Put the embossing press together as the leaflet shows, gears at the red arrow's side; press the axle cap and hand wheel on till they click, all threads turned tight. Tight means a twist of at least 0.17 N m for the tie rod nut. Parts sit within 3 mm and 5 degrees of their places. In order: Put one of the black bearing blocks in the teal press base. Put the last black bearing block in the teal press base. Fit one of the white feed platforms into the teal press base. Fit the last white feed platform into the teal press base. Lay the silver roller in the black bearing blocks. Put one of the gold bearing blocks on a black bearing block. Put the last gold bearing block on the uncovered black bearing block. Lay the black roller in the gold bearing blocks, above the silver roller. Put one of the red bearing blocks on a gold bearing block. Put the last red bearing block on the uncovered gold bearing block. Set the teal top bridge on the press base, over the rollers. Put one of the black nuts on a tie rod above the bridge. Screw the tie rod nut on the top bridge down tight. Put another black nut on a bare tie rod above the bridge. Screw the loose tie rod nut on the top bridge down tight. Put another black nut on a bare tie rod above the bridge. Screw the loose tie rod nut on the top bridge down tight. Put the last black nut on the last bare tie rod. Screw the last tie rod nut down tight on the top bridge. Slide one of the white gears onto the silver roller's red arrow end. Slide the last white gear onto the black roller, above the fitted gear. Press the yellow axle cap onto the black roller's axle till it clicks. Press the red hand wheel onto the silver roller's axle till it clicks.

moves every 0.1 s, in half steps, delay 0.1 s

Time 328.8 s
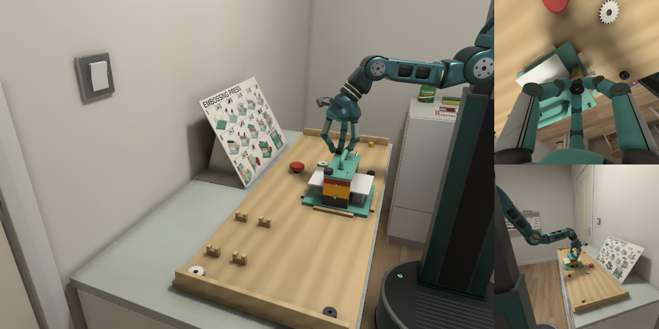C524 R568600490499600500599501511022t500481652i518510652m484509652e652541489

Rt500493500i504502500m494504500
hold
hold
R500500498500498500500t500499500
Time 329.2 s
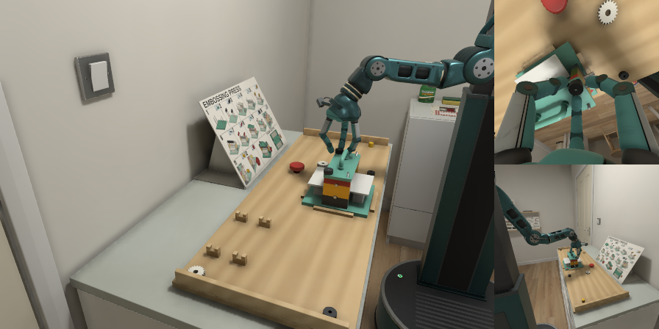C524 R568600490500600500599500511033t500475652i522512652m478512652e652541489

R500500498500486500500
R500500500500472500500
R500500502500466500500
R500500500500466500500
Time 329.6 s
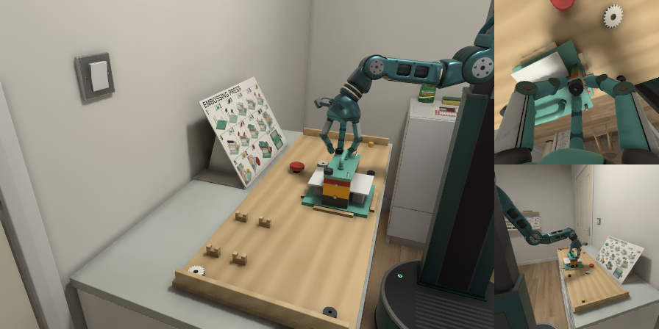C524 R568600490500600500596500528034t500474652i522513652m478513652e651541490

R500500500500466500500
R500500500500462500500
R500502500500438498500
R500502500500418500500
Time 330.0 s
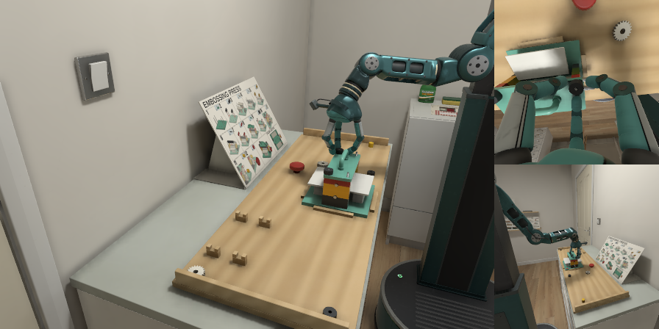C524 R568600490500600501580499559034t500474652i522513652m478513652e648539492

R500500500498442500500m500500501
R500500502498480500500
hold
R500500500
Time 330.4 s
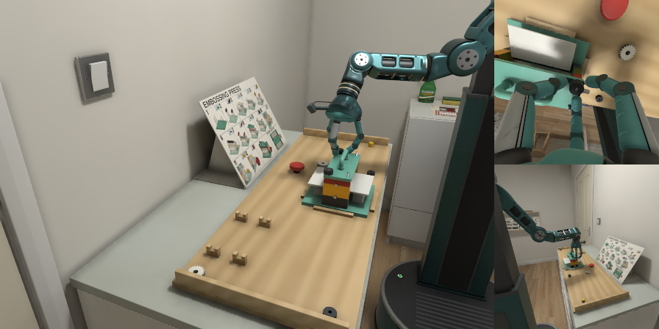C524 R568600490500600500562500578034t500474652i522513652m479512652e644536494

Rt500502500i498499500m502499500
Rt500508500i493496500m504498500
Rt500511500i491495500m504497500
Rt500504500i495497500m504497500
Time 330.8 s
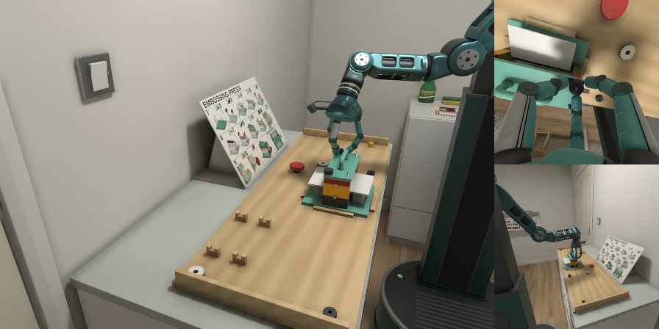C524 R568600490500600500563500578024t500480652i517510653m481511652e644536494

Rt500499500i496497500m504497500
Ri500500499m504497500
Rt500506498i493496497m505497498
Rt500516494i482490490m516491491
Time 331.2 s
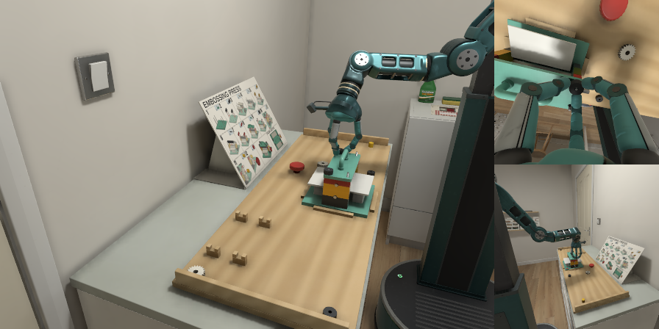C524 R568600490500600500563500578021t500480652i516509653m485509653e644536494

Rt500520491i476486485m521488486
Rt500517491i478487486m520489487
R502500500500504500500t500515492i479488487m519489488
R502500500500528500500t500514493i481489488m518490489
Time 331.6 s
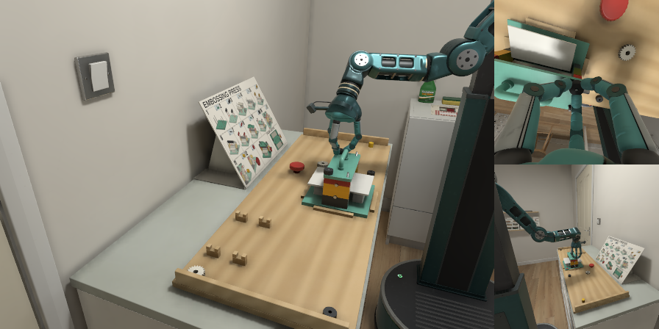C524 R568600490500600500563500578017t500483652i514508652m485508652e644536494

R502500500500554500500m517490489
R502500500500568500500t500516492i479488487m520489487
R502500498500570500500t500518491i477487485m522488485
R500500498500570500500t500521489i475486483m524486484
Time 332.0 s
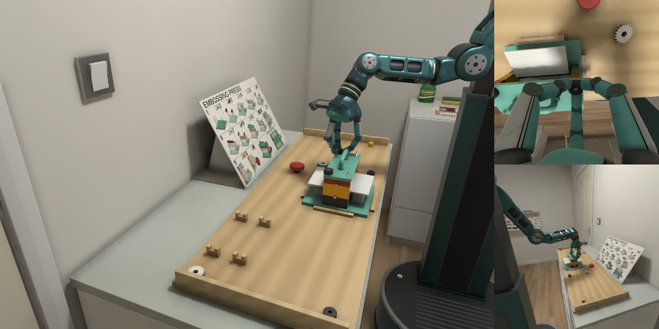C524 R568600490500600500591500541016t500482652i513508652m486508651e650540491

R498500500500566500500t500523488i474486482m524487484
R498500500502542500500i474486482
Ri475486482
hold
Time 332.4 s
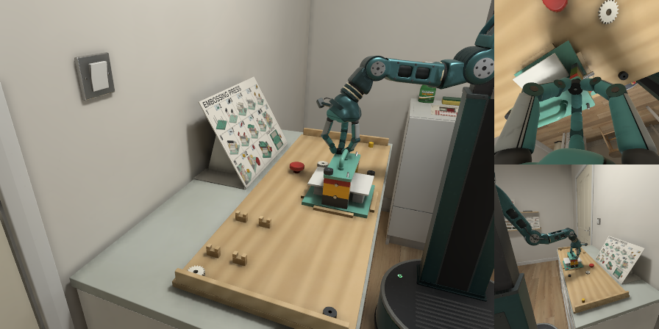C524 R568601490500600500599500512016t500482652i513508652m486508651e652541489

hold
Rt500512495i487493493m512493494
Rt500501500i499500500m501500500
Rt500499500i501500500m499500500
Rt500498500i501500500m499501500
Rt500498499i501501499m499500499
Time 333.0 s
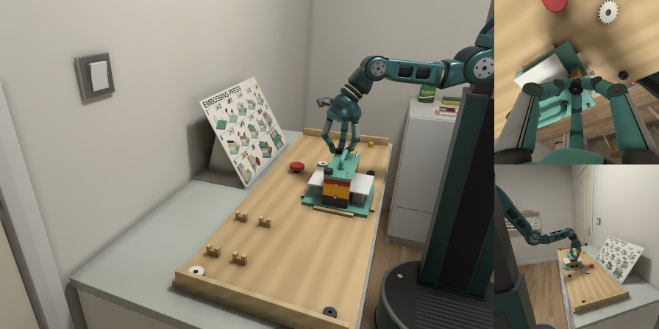C524 R568600490500600500599500511021t500480653i515509653m484509652e652541489

Rt500497499i502501499m499501499
Rt500494500i508504500m494503500
Rt500495500m493504500
Ri505503501
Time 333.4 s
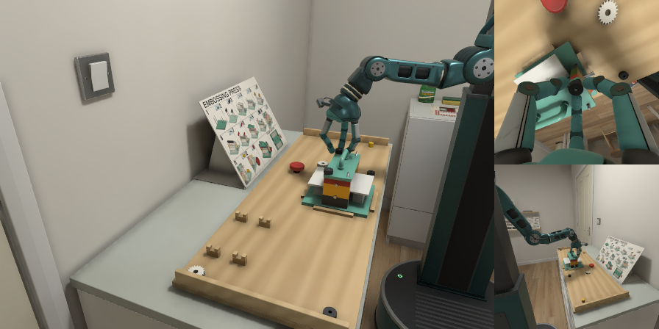C524 R568601490500600500599500511029t500475652i519511652m481511652e652541489

Rm498501500
Rm500500501
Rm500500501
R500492500500498500500
R500478500500496500500
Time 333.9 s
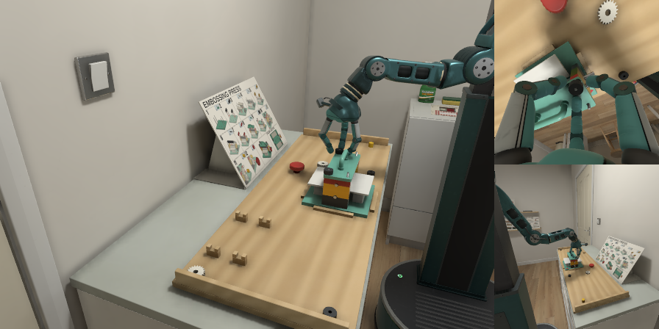C524 R568600490500600500599500511036t500474652i523513653m477513652e652541489

R502462500500492500500
R504450500500488500500
R512456505500484500500
R521474510498476500500
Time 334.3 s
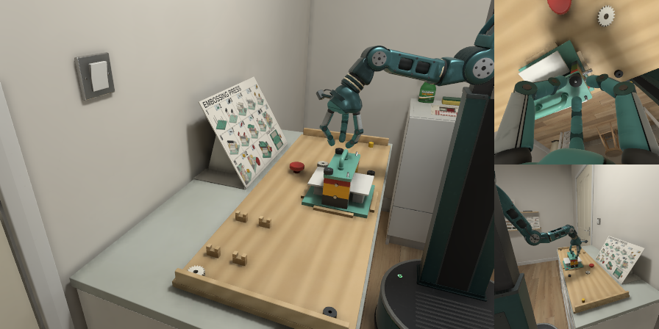C524 R568591490499600501598500519036t500474652i522513653m477513653e652541489

R529496513498470500500
R531508515500468500500
R531512515500466498500
R533514515500464498500
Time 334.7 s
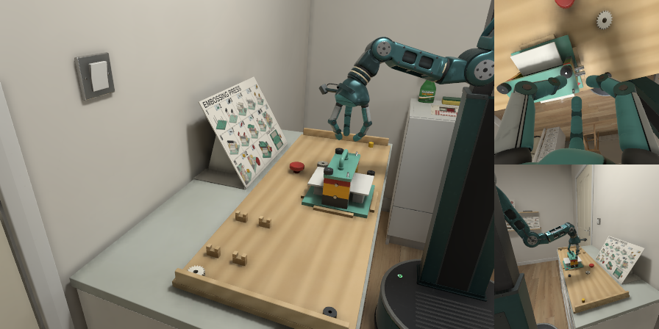C524 R574590492499600500593501537036t500474652i522513653m477513653e656543491

R533516515500464500500
R533516515500466500500
R533516515500466500500
R533520515500466500500
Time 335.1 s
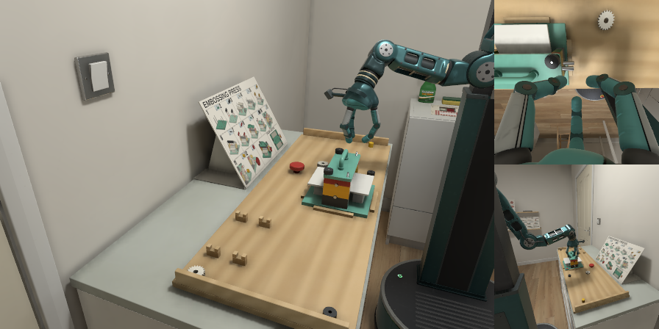C524 R582594496499600500577500563036t500474652i522513653m477513653e661545494

R533522515500464498500
R533524515500464498500
R533530515500466500500
R533538515500466500500
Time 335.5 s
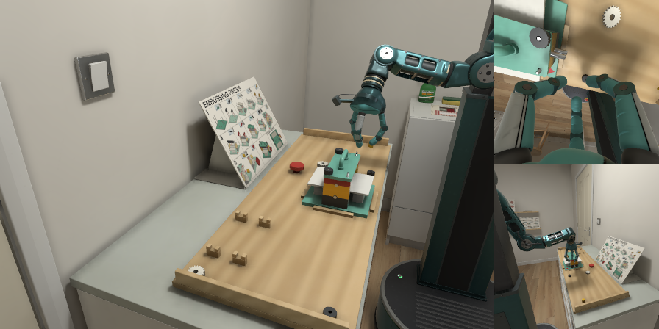C524 R589599500500600500557500582036t500474652i522513653m477513653e663546496

R535548515500466498500
R533556515500466498500
R529556513498468500500
R523548510500472500500
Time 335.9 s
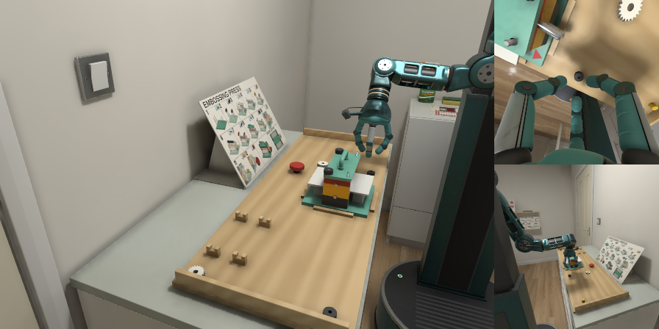C524 R597610503500600500534500594036t500474652i522513653m477513653e664546497

R515534508500482500500
R508514505
hold
hold
